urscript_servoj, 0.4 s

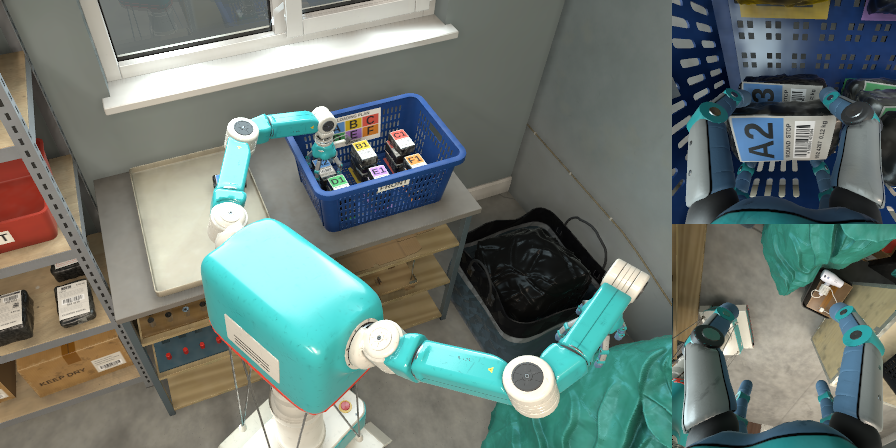R joints 116 102 -96 78 -73 107 -43, 393 -588 301, -1 1 -100, -73 -69 0, 122, tips 0 -67 123, 67 0 123, 0 68 123, -67 0 123. L joints 87 65 -89 70 -76 79 -49, 564 405 78, -2 -1 -100, 34 -94 0, 97, tips 0 56 124, 53 0 123, 0 -54 124, -52 0 124. Torso joints 335. Base. Camera -495 -625 1447, 49 45 -75, 68 -74 0
servoj([2.0231, 1.7728, -1.6818, 1.3688, -1.2706, 1.8589, -0.7571]) # right
rq_move(9) # right
set_thumb([0.000, -0.067, 0.123]) # right
set_index([0.067, 0.000, 0.123]) # right
set_middle([0.000, 0.068, 0.123]) # right
set_ring([-0.067, 0.000, 0.123]) # right
servoj([1.5251, 1.1324, -1.5506, 1.2176, -1.3312, 1.3811, -0.8587]) # left
rq_move(58) # left
set_thumb([0.000, 0.056, 0.124]) # left
set_index([0.053, 0.000, 0.123]) # left
set_middle([0.000, -0.054, 0.124]) # left
set_ring([-0.052, 0.000, 0.124]) # left
set_torso([0.335])
set_base([0.000, 0.000, 0.0000])

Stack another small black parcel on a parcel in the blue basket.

rq_move(8) # right
set_thumb([0.000, -0.068, 0.124]) # right
set_index([0.068, 0.000, 0.123]) # right
set_middle([0.000, 0.069, 0.123]) # right
set_ring([-0.068, 0.000, 0.123]) # right
servoj([1.5188, 1.1287, -1.5507, 1.2146, -1.3314, 1.3761, -0.8534]) # left
rq_move(55) # left
set_thumb([0.000, 0.058, 0.124]) # left
set_index([0.055, 0.000, 0.123]) # left
set_middle([0.000, -0.056, 0.124]) # left
set_ring([-0.054, 0.000, 0.124]) # left
set_base([0.000, 0.000, 0.0005])
